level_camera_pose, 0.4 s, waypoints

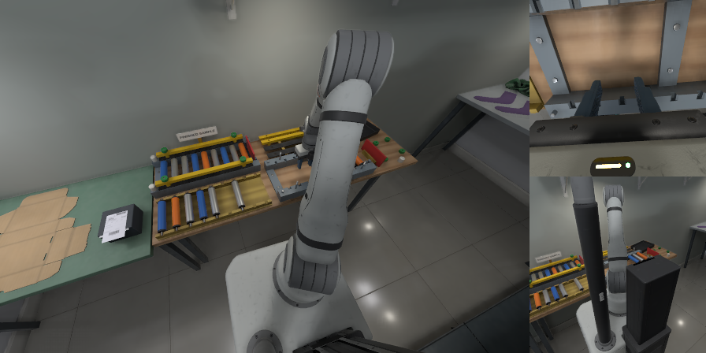R 189 638 563, 1 100 0, 94 -1 33, 45. Base. Camera 740, 0 79 61, 100 0 0
R547660391501600500594499533045 B500500500

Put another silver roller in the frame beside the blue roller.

R513660377500600500594500533045
